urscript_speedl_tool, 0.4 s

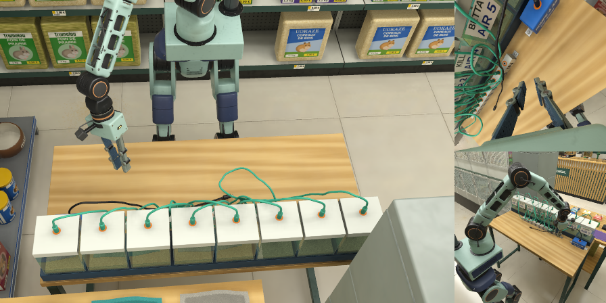R -239 1339 857, 19 95 -26, -84 30 46, 24. Camera 2280, 5 82 56, 100 -6 0

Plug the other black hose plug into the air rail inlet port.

speedl(in_tool([-0.082, -0.112, 0.039, 0.00, -0.45, 0.55]), a=5)
rq_move(210)
